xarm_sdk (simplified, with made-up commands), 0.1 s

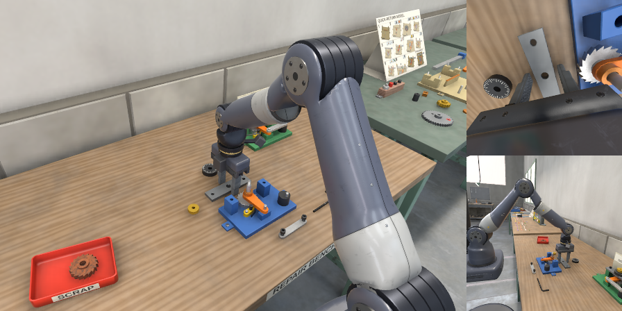R 569 -74 12, 0 0 -100, -100 -3 0, 49. Base. Camera 14 365 641, 63 -51 -59, -60 -80 5
arm.set_servo_cartesian([568.8, -73.8, 12.1, -179.9, -0.1, -88.1])
arm.set_gripper_position(381)
base.move(0.0, 0.0, 0.0)

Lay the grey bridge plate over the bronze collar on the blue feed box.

arm.set_servo_cartesian([568.3, -74.1, 12.4, -179.8, -0.1, -88.1])
arm.set_gripper_position(72)
base.move(0.0, -0.1, 0.0)
